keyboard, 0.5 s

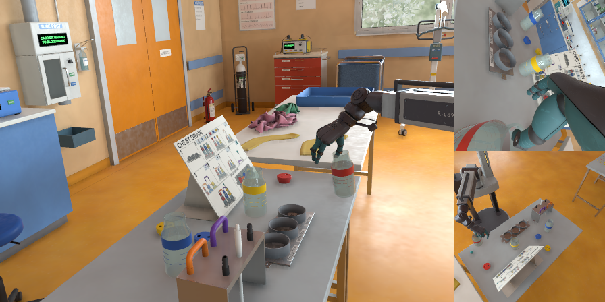R 320 456 1321, -13 95 30, -93 0 -37, 71, tips 15 5 122, 24 90 122, 6 90 123, -9 31 78, -19 32 71. Base. Camera 1374, -2 30 95, 100 6 0

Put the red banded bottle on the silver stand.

> d18 f1 w6 x1
